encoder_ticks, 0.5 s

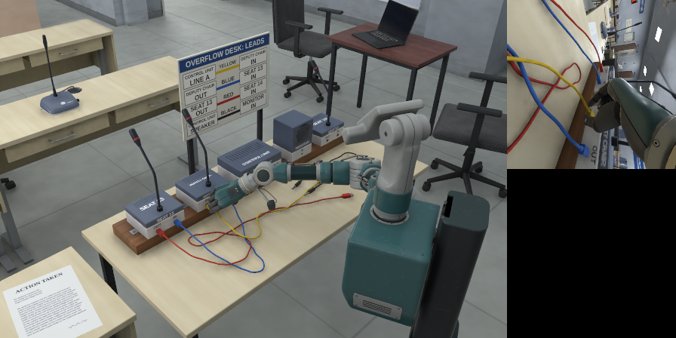R joints 38 60 -46 85 88 -30 -75, 647 -315 65, 62 -18 -76, 39 92 10, 10, tips 15 29 124, 15 65 126, 6 43 74, -10 40 66, -21 39 60. Torso joints 651. Base. Camera -28 891 1128, 34 -77 -55, -91 -41 0
2482,2726,1523,3013,3044,1703,1193,10,15,29,124,15,65,126,6,43,74,-10,40,66,-21,39,60,651,0,0,2048

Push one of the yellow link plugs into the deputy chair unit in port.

2480,2729,1524,3017,3045,1703,1195,3,15,34,124,16,59,126,6,43,74,-10,40,66,-21,39,59,651,0,0,2048
